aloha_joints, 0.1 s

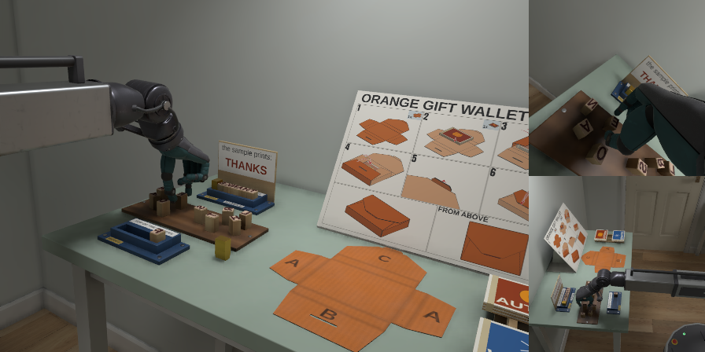R joints 14 91 202 2 -54 -4, 823 -164 41, -1 0 -100, 98 -18 -1, 15, tips 15 24 122, 15 72 123, 6 36 86, -8 32 78, -18 32 70. Torso joints 582. Base. Camera 82 -575 343, 91 29 -29, 31 -95 6
[0.236, 1.585, 0.202, 0.041, -0.947, -0.068, 0.16, 0.015, 0.024, 0.122, 0.015, 0.072, 0.123, 0.006, 0.036, 0.086, -0.008, 0.032, 0.078, -0.018, 0.032, 0.070, 0.582, 0.000, 0.000, 0.000]

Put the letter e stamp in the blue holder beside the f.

[0.236, 1.583, 0.202, 0.041, -0.944, -0.068, 0.15, 0.015, 0.026, 0.122, 0.015, 0.072, 0.123, 0.006, 0.036, 0.086, -0.008, 0.032, 0.078, -0.018, 0.032, 0.071, 0.582, 0.000, 0.000, 0.000]
